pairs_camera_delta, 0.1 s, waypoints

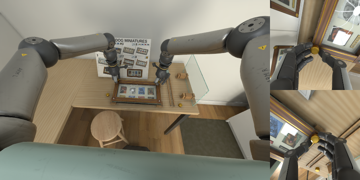R 182 -56 765, 1 57 82, 77 -53 36, 16, tips 0 -17 144, 23 17 147, 0 17 146, -23 14 146. L -143 -80 780, 0 56 83, 16 82 -55, 20, tips 0 19 145, 23 -16 146, 0 -19 147, -23 -11 144. Base. Head 4 54. Camera 647, 0 -58 -82

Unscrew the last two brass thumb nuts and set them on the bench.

R: position x=-4 y=-1 z=-2 rotation rx=-0.1 ry=+11.9 rz=+16.6 grip=+15 thumb thumb_x=+0 thumb_y=-8 thumb_z=+0 index index_x=+0 index_y=+7 index_z=+0 middle middle_x=+0 middle_y=+9 middle_z=+0 ring ring_x=+0 ring_y=+8 ring_z=+0 | L: position x=+1 y=-4 z=+0 rotation rx=+0.4 ry=+12.1 rz=+16.5 grip=+13 thumb thumb_x=+0 thumb_y=+8 thumb_z=+0 index index_x=+0 index_y=-7 index_z=+1 middle middle_x=+0 middle_y=-7 middle_z=+0 ring ring_x=+0 ring_y=-10 ring_z=+1 | base forward=+0 left=+0 turn_left=+0.0 | head pan=-1.1 tilt=-0.4
